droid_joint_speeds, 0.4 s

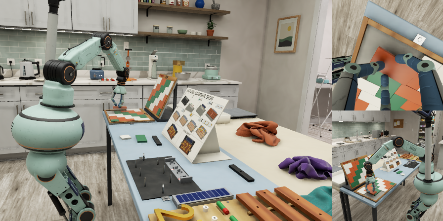R joints -45 52 75 2 53 53, 379 446 863, -14 3 -99, 98 -17 -14, 33, tips 0 -15 142, 28 9 146, -27 8 146. Torso joints 290. Base. Camera -56 -1372 1232, 41 89 -21, 91 -41 3

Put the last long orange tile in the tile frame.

[-0.06, 0.18, -0.31, -0.03, 0.15, -0.06, 0.87, 0.000, 0.000, 0.000, 0.000, 0.000, 0.000, 0.000, 0.000, 0.000, 0.000, 0.000, 0.000, 0.000]
